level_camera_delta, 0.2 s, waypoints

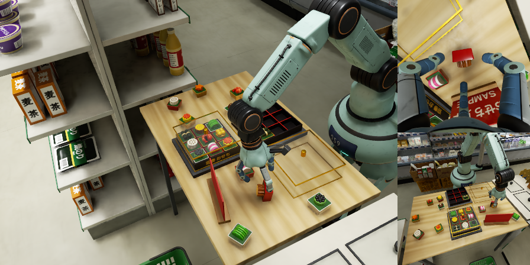R 118 837 686, 20 98 -6, -66 10 -74, 79, tips 0 -49 147, 41 24 147, -41 24 146. Base. Camera 927, -6 67 74, 100 10 0

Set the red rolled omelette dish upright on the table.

R506517499501494500506t500498500i503502500m496502500
